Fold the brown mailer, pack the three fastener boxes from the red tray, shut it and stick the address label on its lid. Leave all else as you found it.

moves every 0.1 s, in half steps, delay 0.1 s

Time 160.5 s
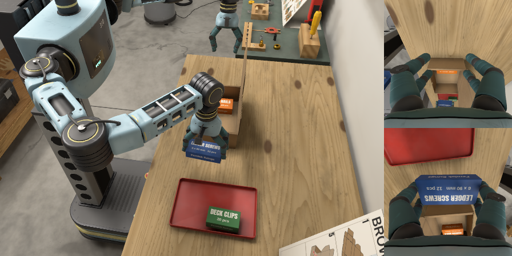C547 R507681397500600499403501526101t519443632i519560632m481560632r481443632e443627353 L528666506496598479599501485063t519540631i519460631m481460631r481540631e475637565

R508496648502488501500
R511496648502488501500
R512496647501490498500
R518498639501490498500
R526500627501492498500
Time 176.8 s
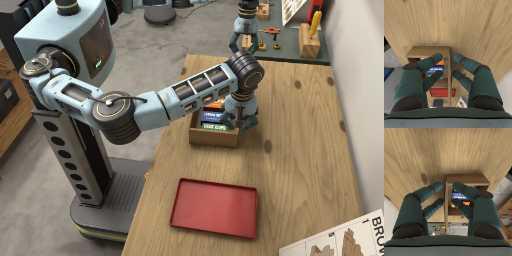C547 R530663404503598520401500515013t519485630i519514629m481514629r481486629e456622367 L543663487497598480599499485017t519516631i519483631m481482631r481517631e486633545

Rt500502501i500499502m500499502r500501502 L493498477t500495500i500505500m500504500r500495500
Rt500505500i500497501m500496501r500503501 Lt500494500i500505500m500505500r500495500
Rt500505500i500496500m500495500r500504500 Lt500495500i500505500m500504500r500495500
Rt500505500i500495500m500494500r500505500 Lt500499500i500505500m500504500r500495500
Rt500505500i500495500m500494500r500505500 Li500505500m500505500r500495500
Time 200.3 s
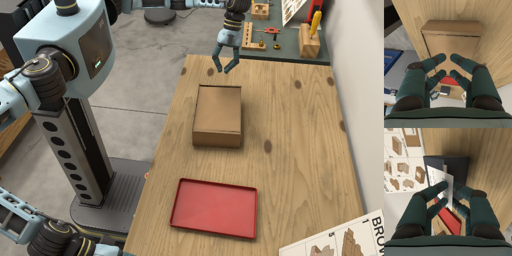C547 R468689304579559485442581511000t519493631i519508631m481508631r481493631e363629350 L524667473482592465598514485006t518511631i519489631m481489631r481511631e485636548

R496498502i500483491m500483491r500518490
R489484504t500512494
R479468506
R467446509e469486522
R457426511e459484528
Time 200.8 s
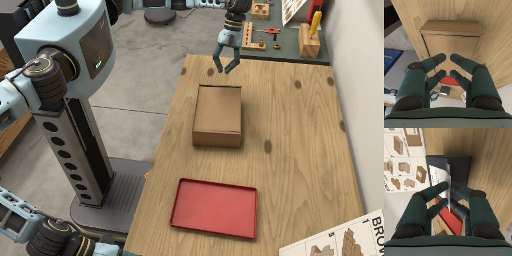C547 R467686305579559485442581511000t519495630i519506630m481506630r481495630e362628350 L525667473482592465598514485006t518511631i519489631m481489631r481511631e485636548

R457410511e461480532 Le501498498
R466402513e463478532
R483404530e468472530
R508412553
R541438583
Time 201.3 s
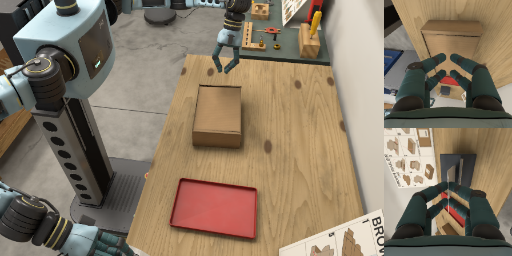C547 R460668308579559484442581512000t519495630i519506630m481506630r481495630e353624357 L524667473482592465598514485006t518511631i519489631m481489631r481511631e485636548

R573464603500498497500
R594486618e548426472
R605496627e561450460
R606500633501496496500e566496451
R606496633
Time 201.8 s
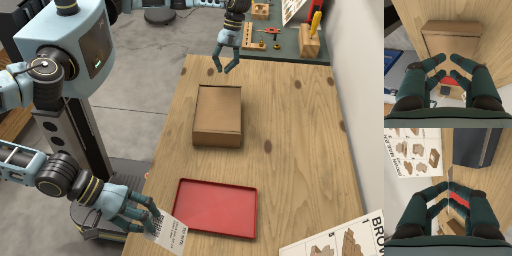C547 R476663329579559484442581511000t519495630i519506630m481506630r481495630e359611355 L524667473482592465598514485006t518511631i519489631m481489631r481511631e485636548

R602494628
R602492625499500494500
R605492624
R604492626499500494500
R597494631
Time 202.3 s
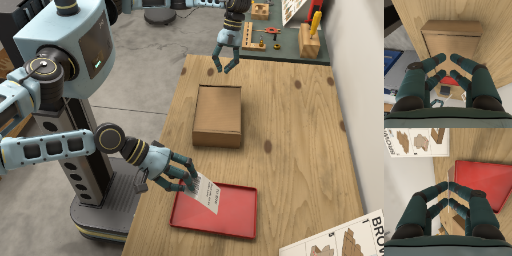C547 R498663355581558486443582510000t519495630i519506630m481506630r481495630e377620343 L524667473482592465598514485006t518511631i519489631m481489631r481511631e485636548

R588494636498498496500
R569496647498498496500
R550496654e655546513
R525496660501498496500
R502494662
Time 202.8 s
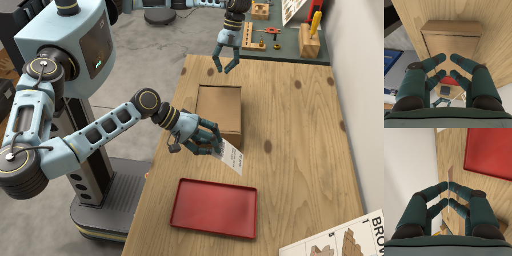C547 R513662383582556486445583509000t519495630i519506630m481506629r481495630e409631339 L524667473482592465598514485006t518511631i519489631m481489631r481511631e485636548

R479496661500498497500
R461496659500498497500
R451498659500498497500
R448498656e630518593
R445498656500498497500e633484609
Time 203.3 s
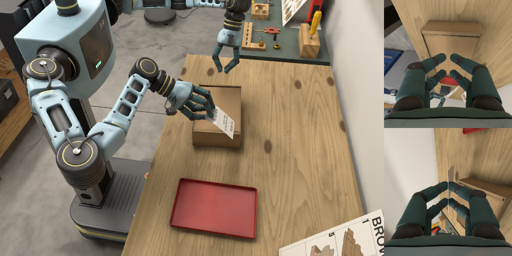C547 R508662416583554487447584509000t519495630i519506630m481506629r481495630e435639349 L524667473482592465598514485006t518511631i519489631m481489631r481511631e485636548

R447496648e626450618
R461498605e587452592
R476498558e547466554
hold
hold
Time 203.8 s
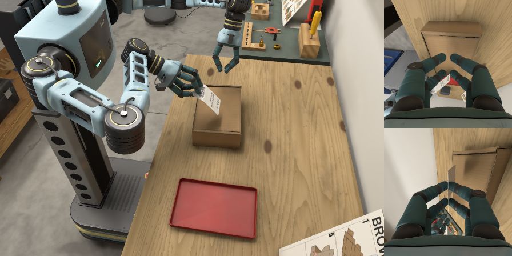C547 R500661439584553487448585508000t519495630i519506630m481506629r481495630e457634369 L524667474482592465598514485006t518511631i519489631m481489631r481511631e485635548

hold
hold
hold
R522516508500498500500e503488503 L510502469502498494500
R544532515500494500500e508468509 L521504440504498488500
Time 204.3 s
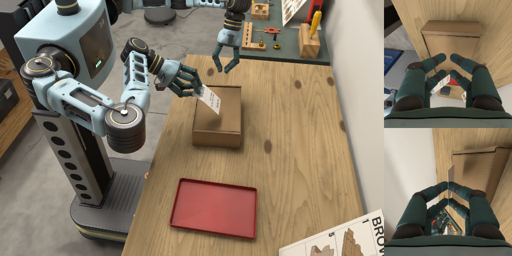C547 R500661439584553487447585508000t519495630i519506630m481506629r481495630e458633370 L524667473482592465598514485006t518511631i519489631m481489631r481511631e485635548

R562544519500492500500e511464514 L531506412505496484500
R564550519502492501500 L534506404507494482500
R550554515502492507500 L536506403505494481500
R531556512503494513500 L532506404505494481500
R509556508502496517500 L513524415
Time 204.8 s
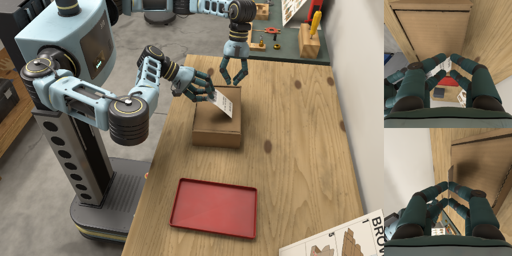C547 R512671443583555491446584506000t519495630i519506630m481506629r481495630e460629372 L531668456492594468599505488006t518511631i519489631m481489631r481511631e489634534

R496556505504498521500 L492542424502496491500
R487552503502498523500 L476560434
R486544501502498523500 L470566439
R489528501502500517500 L472562452
L476556463
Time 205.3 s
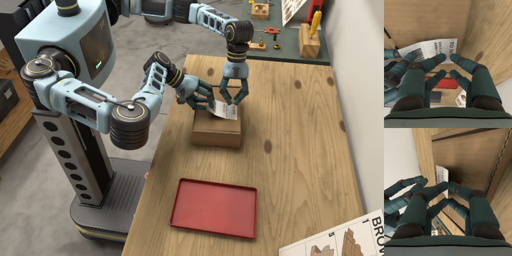C547 R511682443575566493434575506000t519495630i519506630m481506629r481495630e460634373 L530678442496595470600501490006t518511631i519489631m481489631r481511631e489636522

L484546479
R496502502t500508496i500489495m500489495r500513493 L488538490
Rt500503499i500496499m500496499r500505498 L491524498
Rt500499500i500501500m500501500r500499500 Lt500500501
Rt500497500i500503500m500503500r500497500 Lt500501500m500502499r500498499
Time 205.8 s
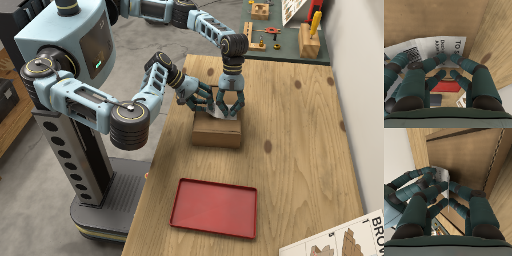C547 R510683443573568493432573507000t519494630i519507630m481507630r481494630e459634373 L528685438497595470600500491006t518512630i519490630m481489631r481511631e489639520

Rt500495500i500505500m500505500r500495500 Lt500498499i500505498m500507497r500493497
Rt500491500i500509500m500509500r500491500 L497512500t500496499i500507497m500509496r500492497
R500498500i500510500m500506500
Ri500509500m500504500 Lm500505498
R496498499t500498501i500507501m500502501
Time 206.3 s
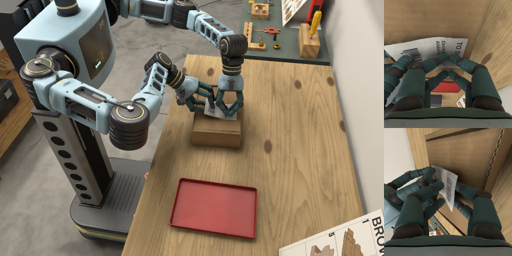C547 R511683444573568493432573507015t519485630i519516631m481515630r481485631e460634373 L527685438497595470600500491001t518508629i519491629m481494629r481507629e489639519

R484498500m500501501
R473498501i500504500
R461498504i500503500e500496497
R456494503i500502500 Lt501500500i500505499m500504498r500495498
R466496503 Li500505499r500494498
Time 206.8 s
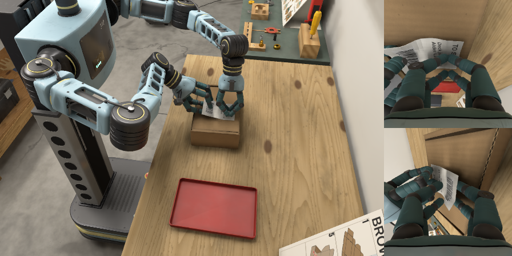C547 R507683444573568493432573507021t519484631i519520631m481516631r481484631e459635373 L527686438497595470600500491000t518506628i519494628m481494629r481507629e489639519

Ri500496500 Li500504499r500495498
Li500503500m500503499r500496499
R500500500i500496500 Lt500500501
Li500502500
Lr500497499
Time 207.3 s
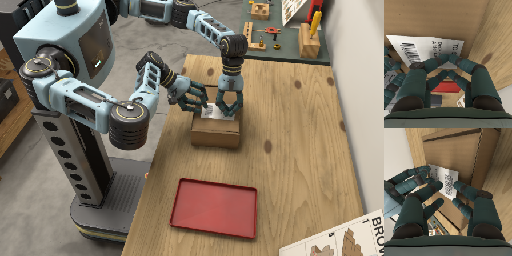C547 R504683444573568493432573507017t519484631i519517631m481516631r481484631e459634373 L527685438497595470600500491000t518507629i519495629m481493630r481506630e489639519

Lt500501501i500501500m500502499r500499499
Lt501502502i500499501m500500499r500500499
R500502500 Lt501503502i500498501m500499500r500501500
hold
Li500497501m500499501r500501501
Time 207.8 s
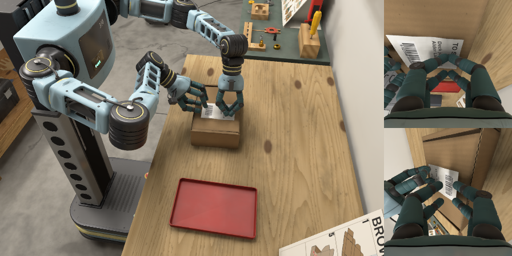C547 R504683444573568493432573507017t519484631i519517631m481516631r481484631e459634373 L527685438497595470600500491000t518507629i519494629m481492630r481507630e489639519

Lt500504502r500501501
Lm500499501
Lr500501500
Lm500499500
R485500503 Li500497502
R457500506 Lr500501500
R431506508e505500507
R418516508e511484514
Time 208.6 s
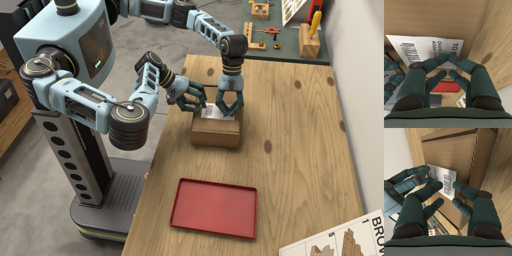C547 R502683444573568493432573507017t519484631i519516631m481516631r481484631e459635373 L527685438497595470600500491000t518507629i519493629m481491631r481509630e489639519

R431536508e518472522
R458560504e515490523
R489570501e509508518 L494510501
R513566497e504514511 L485508503
R518546497e500512503 L472508503
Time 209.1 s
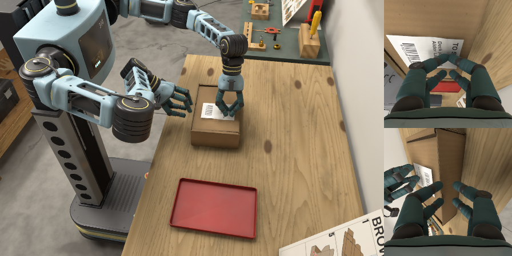C547 R490691445573568493433574507017t519484631i519516631m481516631r481484631e462633377 L527685438497595470600500491000t518507629i519493629m481490631r481510631e489639519

R514526499 L457508506i500498501r500499500
Rr500500501 L447510505t501500500i500500499m500502499r500498499
L442510507t501498499i500502499m500504498r500496498
Rt500497501 L442510507m500503499r500497499
Rt500496501r500498501 L440510508t500496499i500503499m500505498r500495498
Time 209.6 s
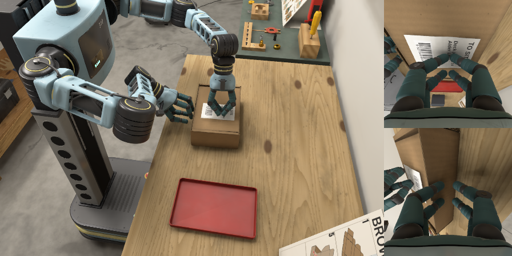C547 R492697445573568493433573507014t519486630i519516631m481516631r481485631e462635378 L520685439498595469600499491001t518511630i519494629m481492630r481508630e488640524

L440510508t500494499i500506498m500508497r500492497
Rt500495501r500497501 L441508506t500494498i500506497
L451492506t500503502i500494502m500495502r500505502
Rt499494502 L466466503m500495502r500505502
R493488496r500496501 L487448523t500518502i500483502m500484501r500516501
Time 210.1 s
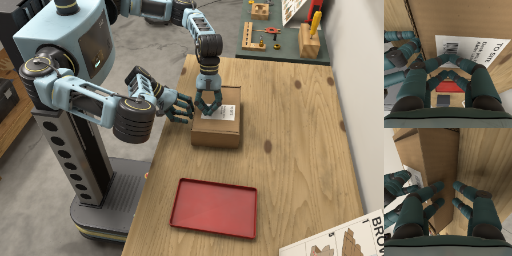C547 R492697445573568493432573507015t519486630i519516631m481516631r481485631e462635378 L508686440498595470600499491000t518508629i519495629m481493630r481507630e488642529

R471468497 L502442558i500483502m500483501r500517501
R460436496500498503500t500486500i500509500m500509500r500491500 L511452591t500511500i500486501m500487500r500513500
R464408497501500506500t501491500 L514458612i500493500
R477384494501500511500t501496499 L516460619
R488370493500500513500e484434472 L519462619e481490564
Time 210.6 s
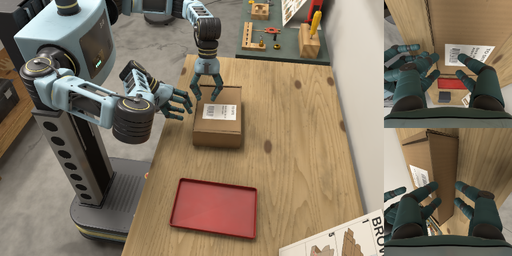C547 R488689444572569493431572507033t518473632i519522632m481522631r481477632e461632376 L508676451497595469600500491034t518525631i519476632m481476631r481524631e487639540

R495364491501500514500e483430473 L519462619e468488587
R498362493501500514500t500501500e482430478 L519464619e463486583
R498384493501500511500 L519462622
R497426497 L519462622
R497464497 L518462620
